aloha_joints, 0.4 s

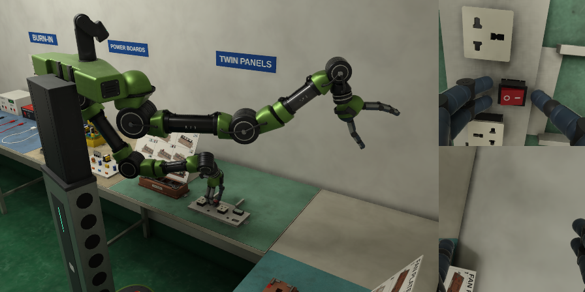R joints 50 82 49 0 -116 0, 597 -841 1366, 52 -63 -58, 37 -45 81, 126, tips 0 -75 146, 12 73 146, -12 74 147. L joints -52 23 79 -34 -85 -117, 464 -185 859, -4 -1 -100, 97 22 -4, 42, tips 0 30 146, 12 -29 147, -12 -29 146. Torso joints 639. Base. Camera -551 -1365 1831, 61 68 -41, 74 -67 -2
[-0.916, 0.406, 1.375, -0.595, -1.481, -2.036, 0.33, 0.000, 0.030, 0.146, 0.012, -0.029, 0.147, -0.012, -0.029, 0.146, 0.876, 1.423, 0.854, 0.000, -2.022, 0.002, 1.00, 0.000, -0.075, 0.146, 0.012, 0.073, 0.146, -0.012, 0.074, 0.147, 0.639, 0.000, 0.000, 0.000]

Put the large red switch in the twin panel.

[-0.916, 0.406, 1.371, -0.596, -1.478, -2.033, 0.20, 0.000, 0.024, 0.145, 0.012, -0.023, 0.146, -0.012, -0.024, 0.146, 0.876, 1.424, 0.853, 0.000, -2.022, 0.002, 1.00, 0.000, -0.075, 0.146, 0.012, 0.074, 0.146, -0.012, 0.074, 0.147, 0.639, 0.000, 0.000, 0.000]
